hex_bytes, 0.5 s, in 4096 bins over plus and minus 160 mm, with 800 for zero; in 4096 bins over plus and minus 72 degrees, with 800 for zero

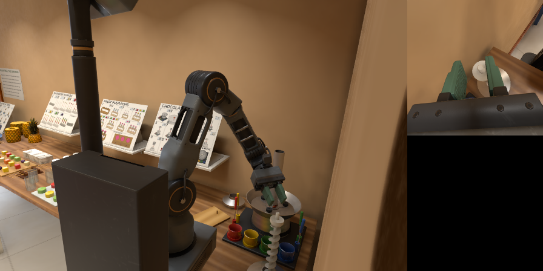R 248 408 698, 24 52 -82, -97 12 -21, 32. Base. Camera 727, 1 28 96, 100 -4 0

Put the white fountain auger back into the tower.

7E681690283982A719A9E800800800
